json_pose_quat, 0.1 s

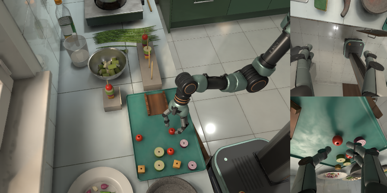R 554 -148 58, 25 27 -93, -64 76 5, 37, tips 0 -28 146, 12 27 147, -12 26 147. L 411 363 278, 0 0 -100, 0 -100 0, 126, tips 0 75 145, 12 -74 147, -12 -74 147. Base. Camera 768 300 1014, -12 -55 -82, -97 25 -3
{"right": {"position": [0.554, -0.148, 0.058], "rotation": [0.167, -0.332, 0.924, 0.087], "gripper": 0.037, "thumb": [0.000, -0.028, 0.146], "index": [0.012, 0.027, 0.147], "middle": [-0.012, 0.026, 0.147]}, "left": {"position": [0.411, 0.363, 0.278], "rotation": [0.000, 1.000, 0.000, -0.001], "gripper": 0.126, "thumb": [0.000, 0.075, 0.145], "index": [0.012, -0.074, 0.147], "middle": [-0.012, -0.074, 0.147]}, "base": [0.000, 0.000, 0.000]}

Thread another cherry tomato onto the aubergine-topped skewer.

{"right": {"position": [0.554, -0.150, 0.058], "middle": [-0.012, 0.027, 0.147]}}
